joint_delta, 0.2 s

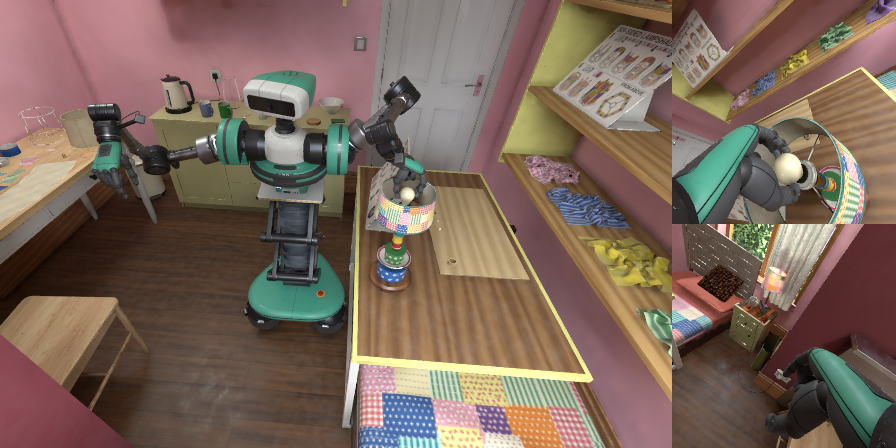R joints 38 72 21 108 87 -105 16, 417 -411 1149, 0 17 -99, 100 10 1, 39, tips 15 10 125, 15 83 126, 6 44 74, -10 40 66, -21 39 59. L joints 10 139 12 105 109 -109 121, 380 424 1166, -1 1 -100, 28 -96 -1, 42, tips 15 -18 125, 24 -75 126, 7 -75 125, -10 -40 66, -21 -39 59. Torso joints 215. Base. Camera 1189 237 1705, -77 -2 -64, -6 100 3

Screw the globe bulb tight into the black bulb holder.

R500500500500500500500501t500500500i500501500m500500500r500500500l501500500 L506495500506492504486482t500496500i500505500m500503500r500500500l500500500 B500500500
